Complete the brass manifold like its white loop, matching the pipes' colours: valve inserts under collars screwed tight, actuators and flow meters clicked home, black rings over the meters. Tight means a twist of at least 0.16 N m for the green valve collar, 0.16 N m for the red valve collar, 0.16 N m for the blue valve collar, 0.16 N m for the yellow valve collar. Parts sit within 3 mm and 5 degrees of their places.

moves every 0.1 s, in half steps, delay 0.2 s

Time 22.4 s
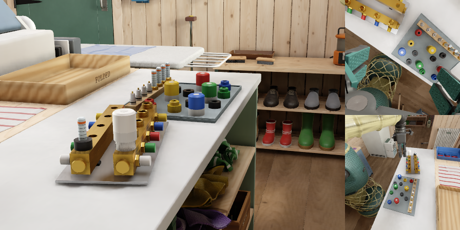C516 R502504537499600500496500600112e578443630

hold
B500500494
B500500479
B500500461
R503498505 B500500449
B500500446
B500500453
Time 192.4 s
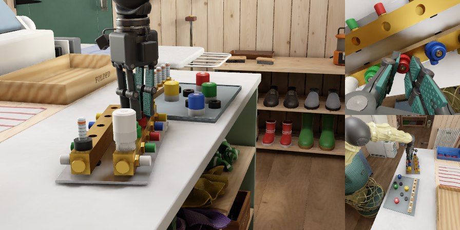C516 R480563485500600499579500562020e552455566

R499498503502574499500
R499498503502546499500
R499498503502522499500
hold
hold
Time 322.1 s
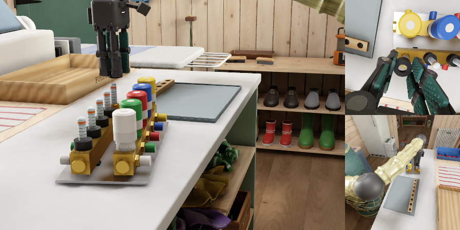C516 R465550520500600500467500405028e538492616

hold
hold
hold
R500510500
R500520500
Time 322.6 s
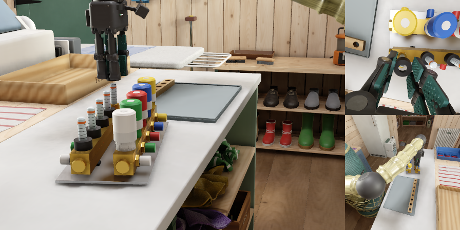C516 R465551519500600500467500405028e537492615

R500524500
R498522501
R500530500
R500538500e493520503
R502542499e493522505
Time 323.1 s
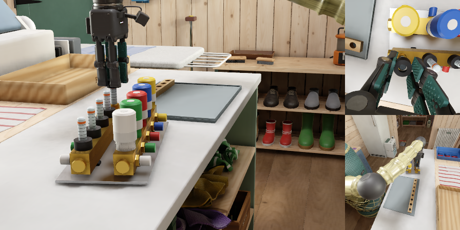C516 R464555519500600500467500405028e537494615

R500554500e491528504
R500560500
R502560499
R502540499
R504522499
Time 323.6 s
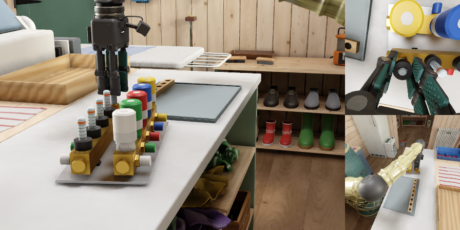C516 R464562519499600500467500405028e536497616

R502522499
R502522499
R502514499
R502498499
hold
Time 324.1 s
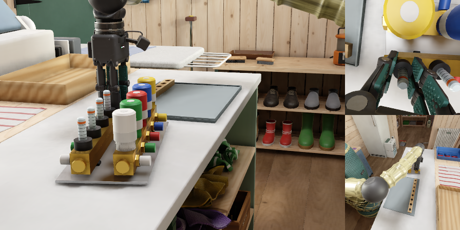C516 R464568519499600500467500405028e535500616

hold
R502504499
R502508499
R502512499
R502514499
R502512499
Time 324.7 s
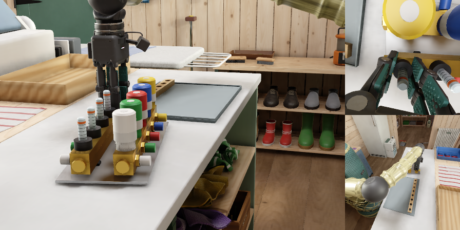C516 R464568519499600500467500405028e535499615

R502508499e497512503
hold
hold
R502504499
R502502499499500498512
R502500499
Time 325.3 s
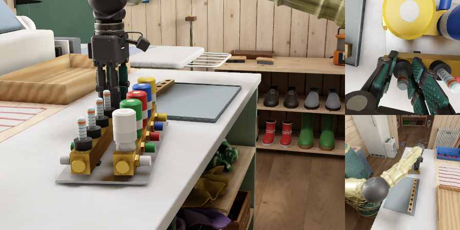C516 R464568519499600500467500405028e535500616

hold
hold
R500498500
R500486500
R500472500
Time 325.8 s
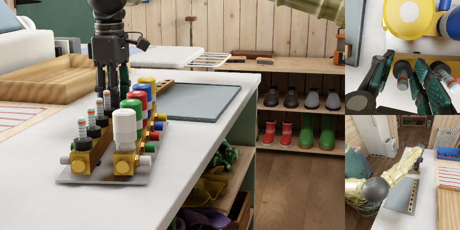C516 R464568519500600500467500405040e535500616

R499452498
R499436498e509474496
R502424499e511470496
R500418500e512466493
R500424500e510468492
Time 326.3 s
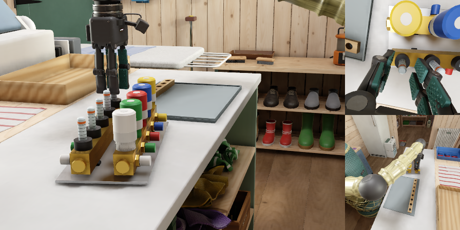C516 R464557519500600500467500405040e536495615

R501436497e508474493
R499452498
R498464501
R500478500
R502488499
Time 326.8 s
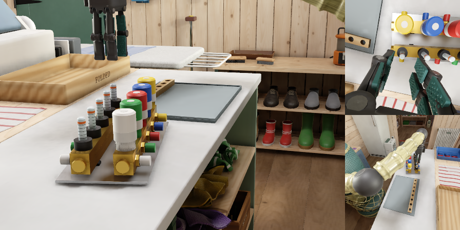C516 R464539519500600500467500406040e539488613

R499494498
R499498498
hold
hold
hold
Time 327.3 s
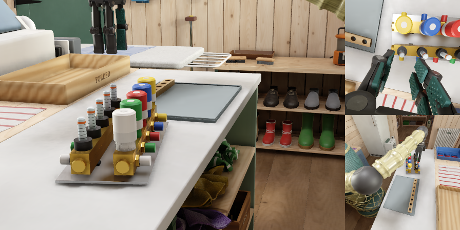C516 R464537519500600500467500405040e539486612

hold
R501506502500500500478
R499512503
R499522503
R500532500e494520507
R502548499
R500560500
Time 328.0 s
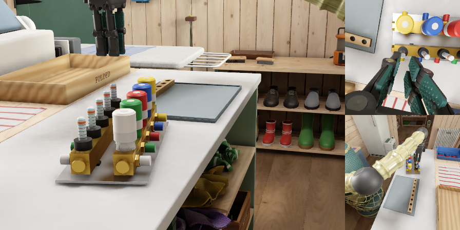C516 R464539520500600500467500406018e539487613

R500566500
R502564499e490530508
R502552499e492528507
R500540500e493522505
R500526500
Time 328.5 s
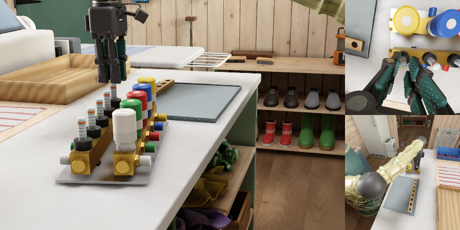C516 R464555520500600500467500405018e537494615

R500518500
R500518500
R502518499
R502518499
R502518499
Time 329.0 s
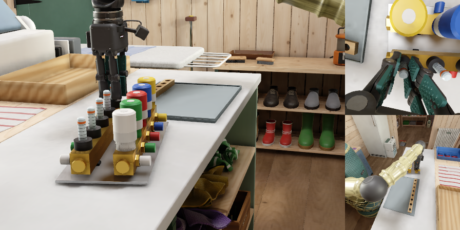C516 R464563520500600500467500405018e536497616

R502520499
R500524500
hold
hold
R500516500
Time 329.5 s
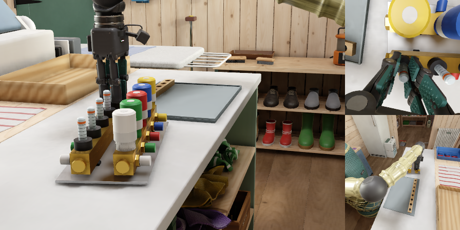C516 R464564520499600500467500405018e535498616

R500508500
Re498508501
R500506500
hold
hold
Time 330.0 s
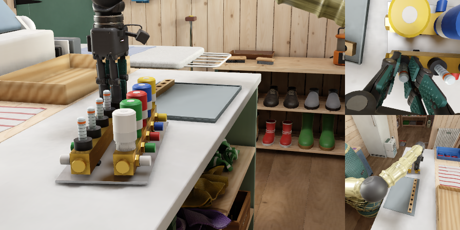C516 R464564520500600500467500405018e535498616

R500494500500500500540
R500478500500500500540
R501452497500500500540e505480496
R501432497500500500524e507476495
R500420500e510466492
R498416501e511464489
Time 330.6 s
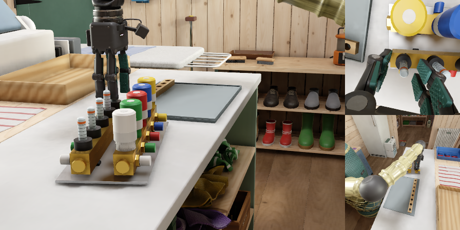C516 R464560520500600500467500406059e536496615

R499420498e511466489
R501434497e508472488
R500450500e507478491
R500464500e503484490
R500478500
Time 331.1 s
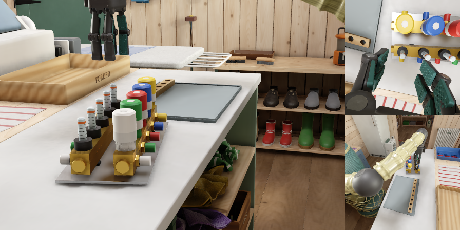C516 R464539520500600500467500406060e539487613

R500488500
R500494500
hold
hold
hold
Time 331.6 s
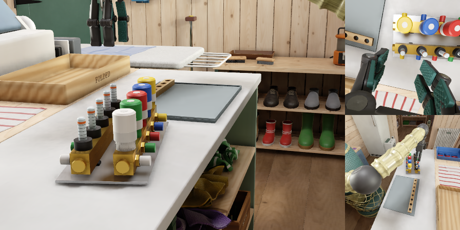C516 R464533520500600500467500406060e540485612

hold
hold
hold
hold
hold
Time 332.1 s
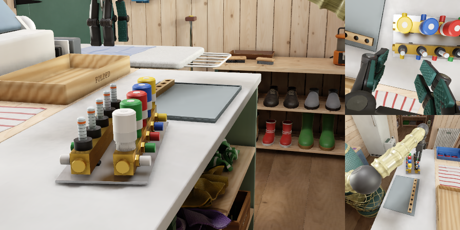C516 R464533520500600500467500406060e540484612

hold
hold
hold
hold
hold
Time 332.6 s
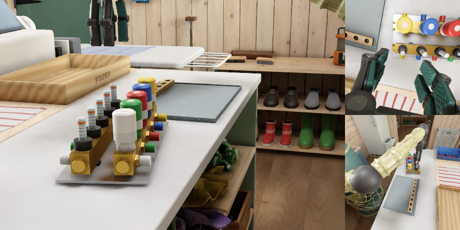C516 R464533520500600500467500406060e540484612

done
